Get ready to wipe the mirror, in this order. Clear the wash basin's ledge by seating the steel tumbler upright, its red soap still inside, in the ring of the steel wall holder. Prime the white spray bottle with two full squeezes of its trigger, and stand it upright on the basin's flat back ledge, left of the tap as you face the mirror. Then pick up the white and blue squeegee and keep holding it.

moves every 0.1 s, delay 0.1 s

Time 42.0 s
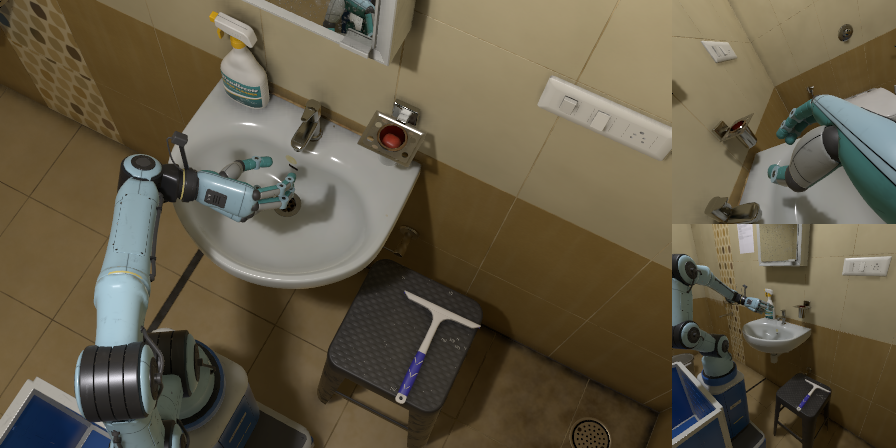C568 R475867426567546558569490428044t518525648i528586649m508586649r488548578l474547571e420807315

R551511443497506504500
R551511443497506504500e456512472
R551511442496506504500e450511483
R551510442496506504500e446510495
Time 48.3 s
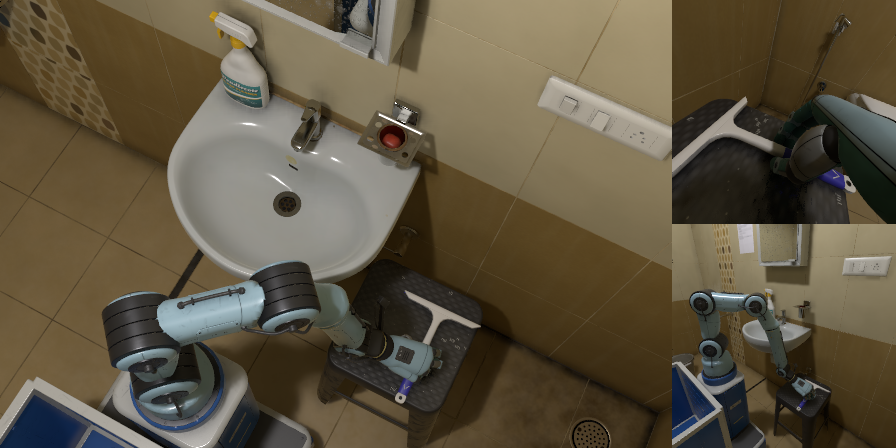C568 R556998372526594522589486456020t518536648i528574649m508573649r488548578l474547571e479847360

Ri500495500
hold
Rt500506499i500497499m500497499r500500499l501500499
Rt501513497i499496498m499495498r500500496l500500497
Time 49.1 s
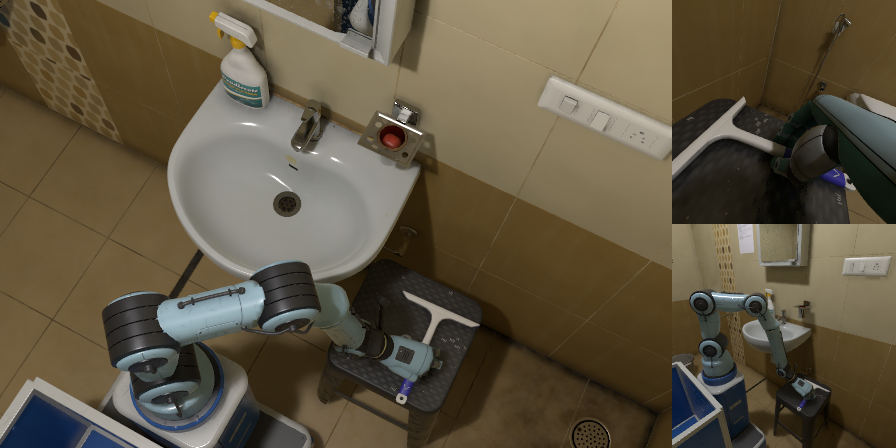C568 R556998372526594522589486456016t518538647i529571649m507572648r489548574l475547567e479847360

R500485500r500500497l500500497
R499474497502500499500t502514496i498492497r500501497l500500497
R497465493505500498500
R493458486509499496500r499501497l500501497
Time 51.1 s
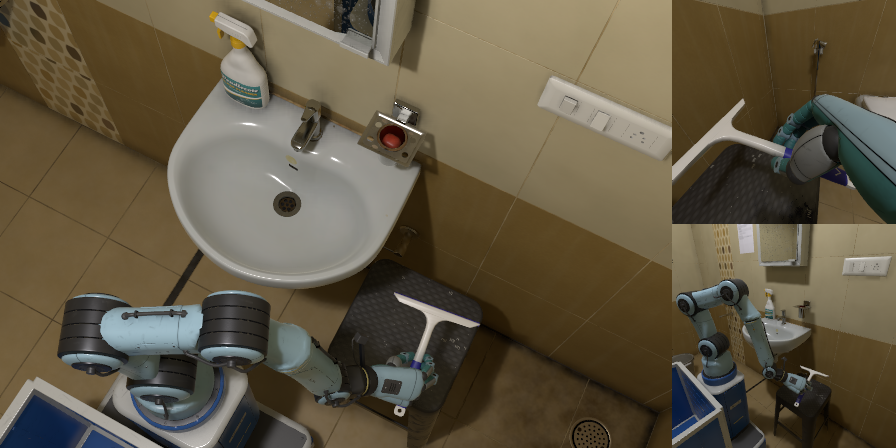C568 R549967359538576553589486456016t517538648i528571649m507571648r488551567l474550560e460829341

hold
hold
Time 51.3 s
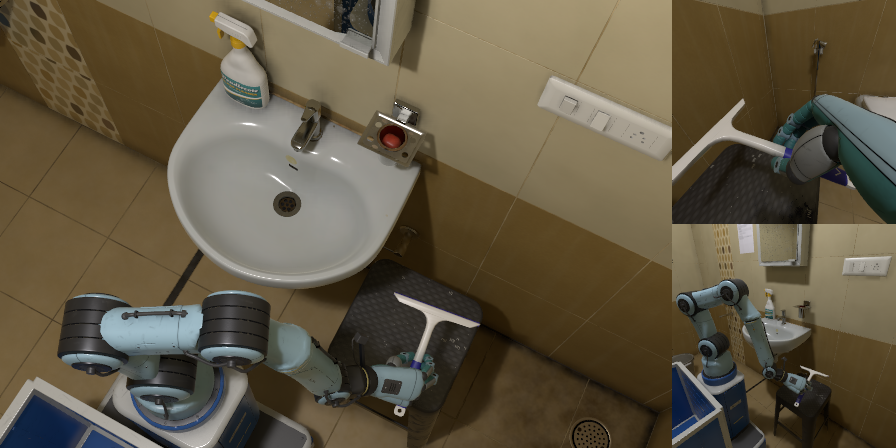C568 R549967359538576553589486456016t517538648i528571649m507571648r488551567l474550560e460829341

hold
hold
hold
hold
hold
hold
hold
hold
hold
hold
hold
hold
hold
Rt504514496r500501499
hold
hold
hold
hold
hold
hold
hold
hold
hold
hold
hold
hold
Rt502514496i498491497m500495499
hold
hold
hold
hold
hold
hold
hold
hold
hold
hold
hold
hold
hold
hold
hold
hold
hold
hold
Rt501514496m500495497
hold
hold
hold
hold
hold
hold
hold
hold
hold
hold
hold
hold
hold
hold
hold
hold
hold
hold
hold
hold
hold
hold
hold
hold
hold
hold
hold
hold
hold
hold
hold
hold
Rt503514496m500495498
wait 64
done
